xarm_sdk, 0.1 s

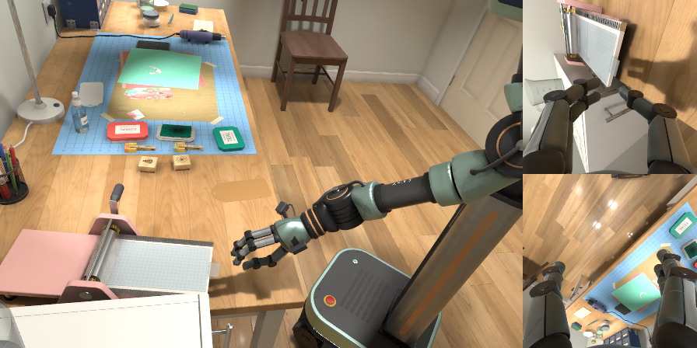R 656 -237 1162, 0 0 -100, 0 100 0, 126, tips 0 -75 146, 12 74 147, -12 74 147. L 287 575 856, 53 63 -57, -37 -44 -82, 26, tips 0 22 146, 12 -21 147, -12 -21 147. Camera 52 1000 1508, 36 -67 -65, -81 -57 13
right.set_servo_cartesian([656.4, -237.0, 1162.4, -179.9, -0.1, 180.0])
right.set_gripper_position(850)
right.move_thumb(0.0, -74.9, 145.6)
right.move_index(11.5, 73.6, 146.7)
right.move_middle(-11.5, 73.6, 146.7)
left.set_servo_cartesian([287.4, 575.0, 856.0, -124.8, 0.1, -40.2])
left.set_gripper_position(172)
left.move_thumb(0.0, 22.0, 145.6)
left.move_index(11.5, -20.7, 147.0)
left.move_middle(-11.5, -20.7, 147.0)

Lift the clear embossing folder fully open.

right.set_servo_cartesian([656.4, -236.7, 1162.5, -179.9, -0.1, 180.0])
left.set_servo_cartesian([291.9, 578.2, 847.4, -124.8, 0.1, -40.2])
left.set_gripper_position(174)
left.move_thumb(0.0, 21.7, 145.8)
left.move_index(11.5, -21.0, 147.1)
left.move_middle(-11.5, -21.0, 147.1)
